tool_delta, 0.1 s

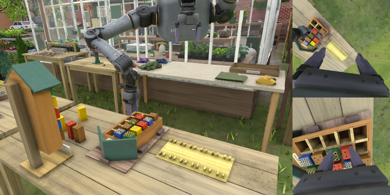R -101 506 1040, 0 100 0, 58 0 82, 48. L 206 131 1077, 0 100 0, 100 0 5, 94. Base. Camera 657, -2 38 93, 100 5 0

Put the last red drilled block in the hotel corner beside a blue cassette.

R543469499500500508500 L500500500 B500500500
